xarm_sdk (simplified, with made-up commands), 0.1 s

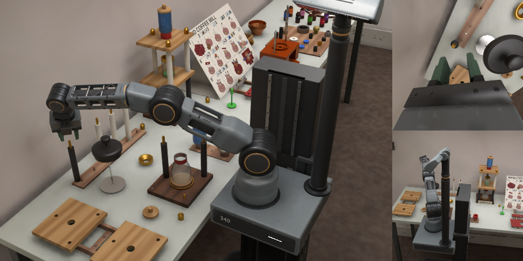R 239 -616 1061, -23 -23 -95, -67 74 -2, 38. Base. Camera 1181 471 2006, -70 -43 -57, -51 86 -3
arm.set_servo_cartesian([239.1, -616.3, 1060.7, -179.1, -18.8, -138.5])
arm.set_gripper_position(343)
base.move(0.0, 0.0, 0.0)

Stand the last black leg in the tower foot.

arm.set_servo_cartesian([239.8, -624.2, 1047.5, -179.9, -19.7, -134.2])
